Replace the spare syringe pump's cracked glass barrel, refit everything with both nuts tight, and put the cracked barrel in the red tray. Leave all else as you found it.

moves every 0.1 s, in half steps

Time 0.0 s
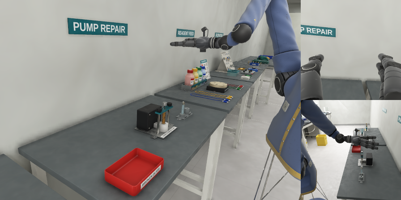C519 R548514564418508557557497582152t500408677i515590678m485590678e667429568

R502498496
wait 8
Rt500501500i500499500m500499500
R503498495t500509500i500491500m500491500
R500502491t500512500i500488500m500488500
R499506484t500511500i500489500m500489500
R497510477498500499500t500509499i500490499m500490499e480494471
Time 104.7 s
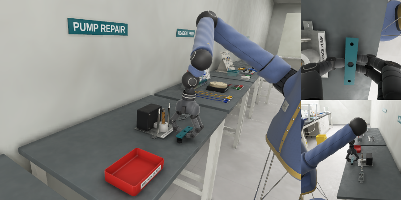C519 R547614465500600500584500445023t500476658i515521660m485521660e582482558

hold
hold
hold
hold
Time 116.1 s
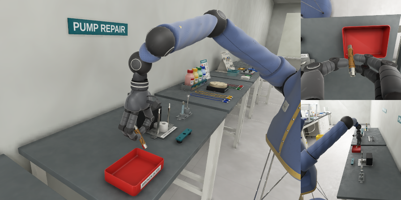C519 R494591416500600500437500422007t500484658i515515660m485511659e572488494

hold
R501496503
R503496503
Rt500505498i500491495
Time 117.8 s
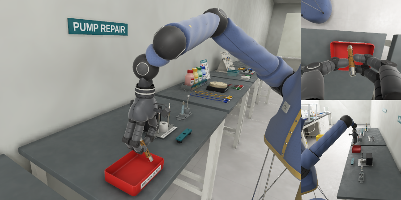C519 R499591396500600500445500416007t500484658i515515660m485511659e569487482

R499524497
R498542499
R498550499
R500550500498498499500
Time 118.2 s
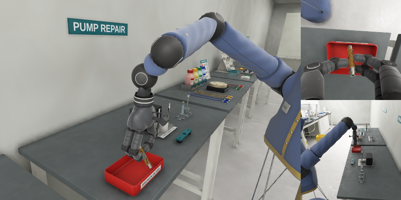C519 R498598396500600500445500417007t500484658i515515660m485511659e566492482

R503544499
R499530502
R496520505
R487514509
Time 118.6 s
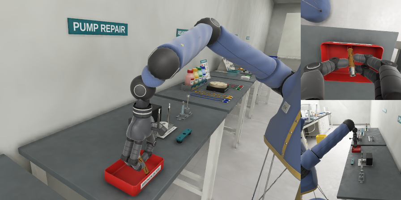C519 R498607396500600500446500416007t500484658i515515660m485511659e564497483

R483514512e496510494
R481518513e494514493
R484518510
R486522511t500504500i500492496
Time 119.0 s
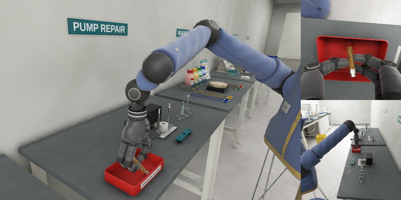C519 R494610399501600499446500416007t500484657i515514659m485512661e563499483

R487524509m500495497
R490524507t500505499i500493498
R494520504t500504498i500495499m500496497
R498512504501500503500t500502499i500498500m500499499
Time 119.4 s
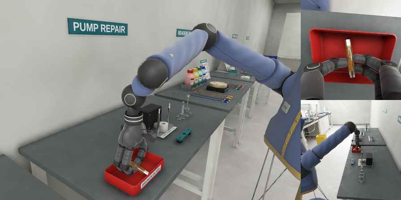C519 R491615400501600499446500416008t500482659i515513657m485513662e561503484

Rt500500499i500501501m500501500
Rt500499499i500503501m500502499
Rt500497499i500504501m500503499
Rt500496500i500504500m500504499
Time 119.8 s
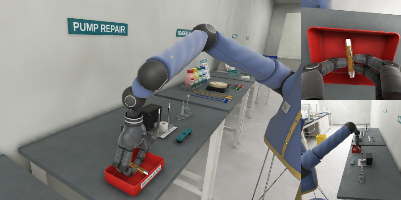C519 R491616401500600500446500416013t500480659i515516658m485515661e561503484

R503496499t500492500i500508501m500511499
Rt500495500i500506502m500508499
Rt500498500m500505499
hold
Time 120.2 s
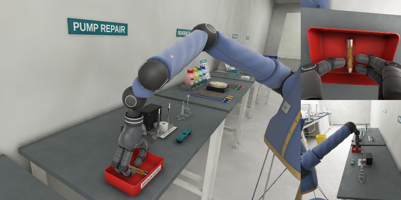C519 R491616401500600500446500416026t500474659i515522659m485524660e561503484

Ri500501501
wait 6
R503498499
hold
hold
hold
R503482499
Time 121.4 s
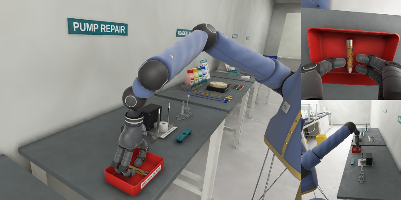C519 R491616400500600500446500416026t500475659i515523660m485524660e561503484

R503468499
R502452501
R502442501
R503438499t500502499i500498499m500498499
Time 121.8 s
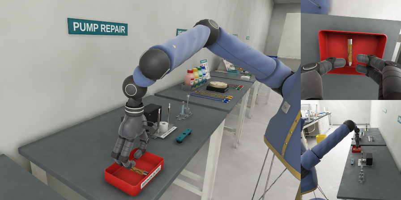C519 R491608400500600499446499416026t500475659i515523660m485524660e563498484

R503444499t500502500i500498500m500498500e517472486
R504456502499500506500t500502499i500498499m500498499
R506466507497498516500t500504498i500497499m500497499
R511468518492494527500t500499500i500500501m500500501
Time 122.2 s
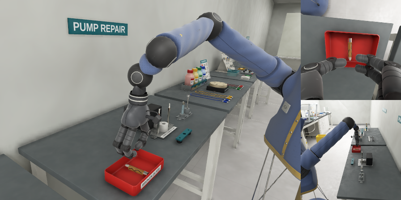C519 R491598401492600498447494416020t500478657i515521659m485521659e566491487

R518458533490490537500t500501500i500499500m500499500
R530452555491484540500t500499502i500501501m500500501
R541452574493476539500e529438639
R548458588498472537500e538440637
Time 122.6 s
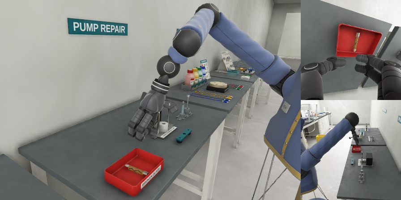C519 R497588413465593490463476410021t500477659i515521660m485521660e570479514

R549464595503470532500e543450627
R549470600508468526500e543458621
R550474598510470520500e546466611
R549476600514470517500e547470608
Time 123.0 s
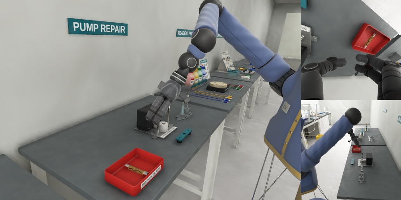C519 R506583432451586485486476404021t500477659i515521660m485521660e580468539

R549480600515470516500e551476605
R548480601516470512500e552480603
R549482600517472510500e555486600
R546486601520472509500e557490601
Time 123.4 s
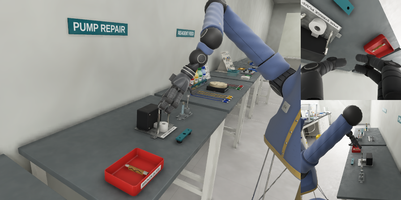C519 R518578456445582483513488402021t500477659i515521660m485521660e593463561

R547488599521472507500e558498599
R546488601520472505500e561502601
R548490601521472503500e566508601
R548490601522470501500e570512601
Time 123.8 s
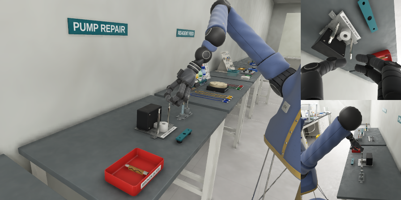C519 R528577478445582483534503406021t500477659i515521660m485521660e607463582

R547494599522472499500e568518595
R546494601524472496500e568522591
R544496600523470493500e573524586
R545498602523470489500e572526582
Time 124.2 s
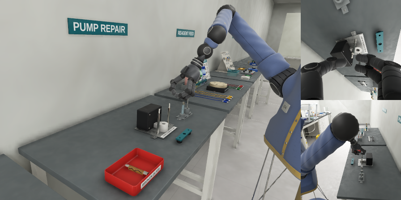C519 R538576499451586484554516417021t500477659i515521660m485521660e623467602

R546502601524470487500e556546583
R544506600524470480500e537558577
R542512596523470473500e530544554
R536516585522472466500e517516521
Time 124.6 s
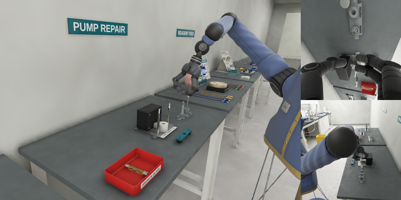C519 R548579520468594489574518435021t500477659i515521660m485521660e634476617

R530520569522476462500
R518522546520484461500
R510524527518490462500
R503524512512496470500
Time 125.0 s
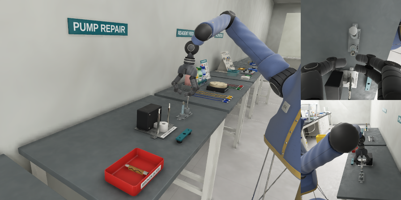C519 R553584530494600498584503446021t500477659i515521660m485521660e629474613

R499522502508500482500
R500524500e474502484
R502524496e484508497
R503516497500500500500e492510503
